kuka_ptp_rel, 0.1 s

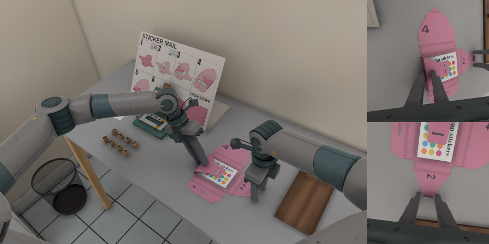R joints 104 54 -118 111 -88 72 -17, 557 -329 19, 0 0 -100, 95 -31 0, 38. L joints 82 11 -89 78 101 -67 45, 621 -125 24, -14 -44 -89, -27 -84 46, 18. Torso joints 615. Camera 34 -343 845, 65 30 -70, 33 -94 -10

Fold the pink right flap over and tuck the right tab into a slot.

R: PTP_REL {A1 -0.35, A2 1.33, A3 0.47, A4 0.36, A5 0.06, A6 -1.52, A7 -0.90}
L: GRIP(17.9)
